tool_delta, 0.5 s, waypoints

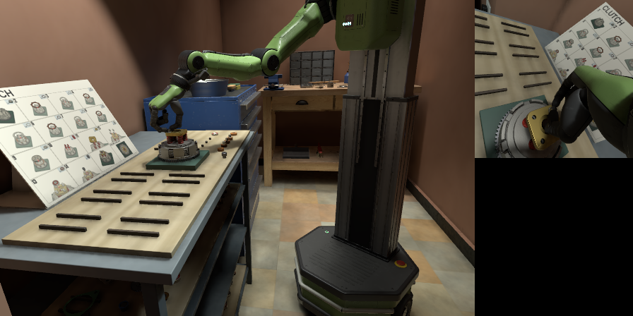R -215 191 857, 0 100 0, -85 0 -52, 1, tips 18 33 106, 19 55 108, 6 43 67, -10 41 59. Base. Camera 1121, -1 31 95, 100 5 0

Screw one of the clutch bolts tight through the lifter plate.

R500501500500500501504t494498500i505504500m500500504r500499504 B500500500
